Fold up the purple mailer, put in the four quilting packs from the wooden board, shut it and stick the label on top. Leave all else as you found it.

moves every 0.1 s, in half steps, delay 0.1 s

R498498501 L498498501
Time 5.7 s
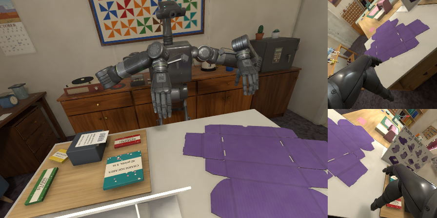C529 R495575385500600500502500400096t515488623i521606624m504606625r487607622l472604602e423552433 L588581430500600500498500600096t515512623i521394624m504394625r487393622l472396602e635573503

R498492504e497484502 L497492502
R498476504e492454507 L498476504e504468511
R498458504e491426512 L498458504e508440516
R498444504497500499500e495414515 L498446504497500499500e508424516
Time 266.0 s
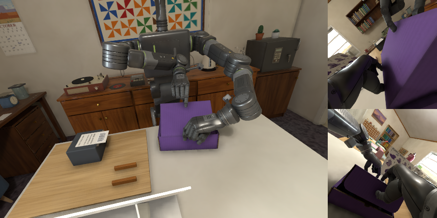C529 R514578394499588453497453412020t515522624i515568625m506544566r490541559l479540554e451524402 L516600361463593501593538497025t514481625i515426625m507457574r490460566l478461559e578552429

R500524507473502502500i500498500e576458522
R499528510469502502500t501505500e606436536 Lt503500500
R499532514471502501500e610448543 L499498503
R498528513478502502500e593470542 Lt503499500
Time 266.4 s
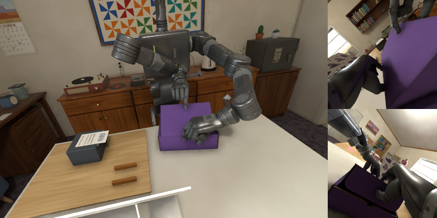C529 R515583395498577437498437423018t515523624i515568625m506544566r490541559l479540554e469514408 L516600361463593501593537497025t515481625i515426625m507457574r490460566l478461559e578552429

R497520507i501497499e557488529
R497508502496500500500i501497499r499501499
Rt501503500i500498500l500501499
Ri500497499m500500499
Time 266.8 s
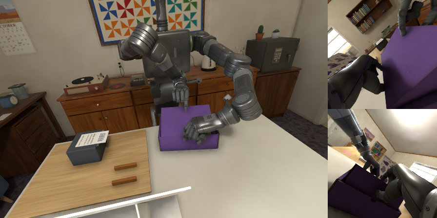C529 R515586396498572431498431428018t515523624i516568625m506544566r490542559l479541554e476513412 L517600361462593501593538497025t515481625i515426625m507457574r490460566l478461559e578552429

hold
R498506501t500502500i500498500
R498512504t500501500i500500501m500500501e513508506
R497516507507502500500t500499500i500501500l500499500e498508497
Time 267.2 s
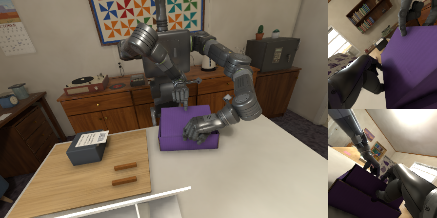C529 R515586396498572431498431428018t514523624i515569625m506544565r490542558l478541553e477513412 L517600361462593501593538497025t515481625i515426625m507457574r490460566l478461559e578552429

R497512507519502500500e472508484
R497508507529502499500e446510472 Lt504499499
R495506508534500498500e431512467
R496510509538500498500e428524469
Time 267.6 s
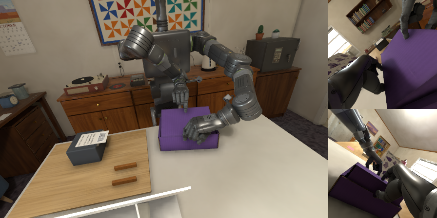C529 R515589398498581441497441419021t514522624i515571625m506544566r490542558l478540553e472514409 L517600361462593501593538497024t516481624i515426625m507457574r490460566l478461559e578552429

R498518508539500500500e426534470 Lt501499500
R498524508539500500500i501497500e437534477
R499524505537498499500 Lt500500501
R498520504527498498500 Lt499500501
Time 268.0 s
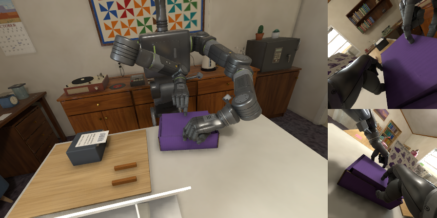C529 R514593400499594467497467406021t514522624i515572625m506544566r490542558l478540553e457520403 L516600361463593501593537497024t517480624i515426625m507457574r490460566l478461559e579552429

R498516504i500496500 Lt498500500
R499510503i500496500 Lt498500500
hold
Ri501496499
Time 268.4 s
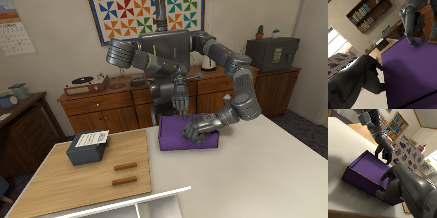C529 R514595400499596472497472404020t514522624i515571625m506544566r490542558l478540553e455522403 L516600361463593501593538497024t515480624i515426625m507457574r490460566l478461559e578552429

hold
hold
R487484498505494504500 L498466501
R475466494507484508500i501495500 L502436503t500497500i500502500
R460462484508476509500i500499500m500500501r500499501l501500501 L521420511500496500500t500495500i500504500
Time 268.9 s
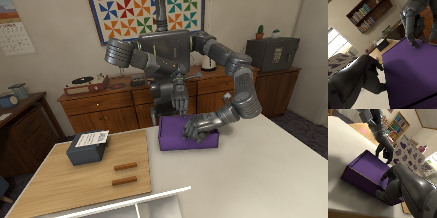C529 R512593399498597474502474403018t514522624i516567624m506544566r490542558l478540553e450518402 L517594361462593501593538497023t515480624i515426625m507457574r490460566l478461559e580549429

R448474480511470510500i499503501m500499504r500500503l501499504e407452505 L542428524502492499500t500495500i500504500e567466525
R442482477513466513500t501499500i499505501m500500505r500500504e396454509 L566442532500488500500t500496500i500504500e588466541
R442484477513466513500m500500502r500500504l500499504e395460516 L579460539500486500500t500496500i500504500e589476551
R442486477511466514500m500500502l501499502e399470522 L589472542501484497500t500496500i500504500
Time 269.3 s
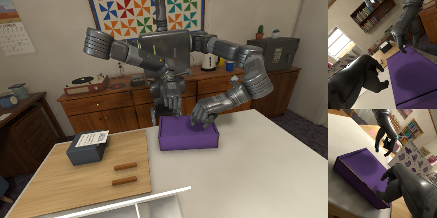C529 R503589396495598480523482404020t515522624i515571625m506544570r490541562l478539557e436511403 L526583365463593499593537503016t515475624i515431625m507457574r490460566l478461559e592544433

R442486477510466513500i500501500m500500502r500500502l500500502e400472528 L591472543501484497500t500496500i500505500
R440488478512466512500r500500502e404472535 L591472543502486499500t500496500i500505500
R441490480512466512500m500500502l500500501 L589474542502486499500t500496500i500505500
R442490477513466513500m500500502r500499501e418488538 L586476542501486497500t499496500i500505500
